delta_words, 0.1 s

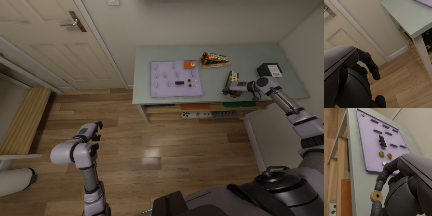R 457 669 356, 0 100 0, -84 0 54, 7, tips 15 30 108, 22 59 110, 5 44 64, -12 42 57, -28 39 52. L -359 638 95, 0 100 0, 15 0 -99, 15, tips 15 -25 109, 23 -67 109, 5 -43 74, -11 -40 66, -27 -38 59. Base. Head -17 69. Camera 784, 0 93 36, 100 0 0

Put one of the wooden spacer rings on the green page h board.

R right 10 down 3 away 14 cw 4 close 7t501504499i500496498m500499500r500500500l500500500 L open 1t500500500i501500500m500500500r500500500l500500500 B500500500 E501500
